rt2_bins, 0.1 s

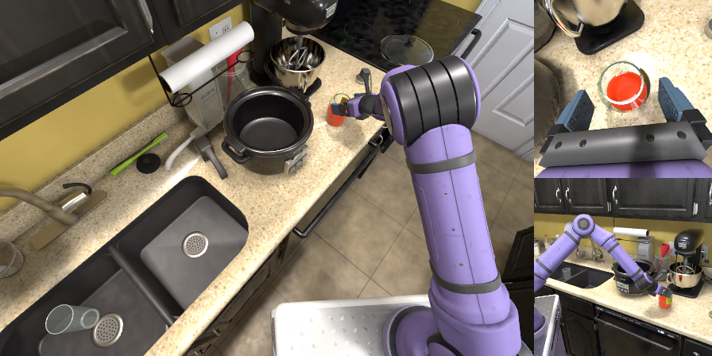R 982 -16 1029, 71 34 -62, 43 -90 0, 94. Camera 321 307 1708, 48 -2 -88, -5 -100 0

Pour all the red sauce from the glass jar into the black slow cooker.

0 131 129 123 128 128 128 0
